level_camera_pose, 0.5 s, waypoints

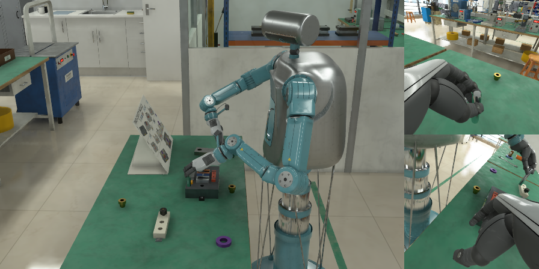R 92 880 2029, 34 94 -1, -6 1 -100, 34, tips 15 13 124, 15 80 126, 6 43 74. L -60 827 1645, -52 70 49, 68 0 73, 9, tips 15 -35 124, 24 -58 125, 7 -58 125. Base. Camera 983, 0 38 93, 100 1 0
R523720757534594499494501400034t500500500i500500500m500500500 L485707661448570549568500573009t500500500i500500500m500500500 B500500500

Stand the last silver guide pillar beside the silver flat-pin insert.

R523720757534594499494501400035i500501500 L498711682452570554574500567000t502482493i498508497m499510495
